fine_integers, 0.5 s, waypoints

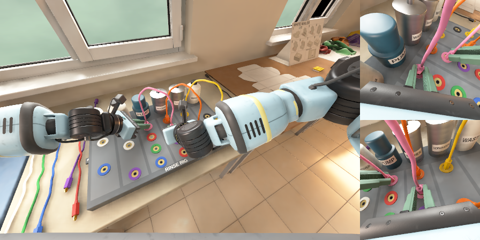R 528 30 57, 69 32 -65, 42 -91 -1, 16. L 544 145 56, 55 -51 -67, -70 -71 -3, 16. Base. Head 0 48. Camera 222 -1 439, 67 0 -74, 0 -100 0
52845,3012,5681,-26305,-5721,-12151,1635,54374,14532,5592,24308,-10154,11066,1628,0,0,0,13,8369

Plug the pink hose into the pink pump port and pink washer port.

52740,2961,3851,-26592,-5799,-11570,18,54248,14667,3623,24596,-10165,10522,26,17,-5,1,15,8352
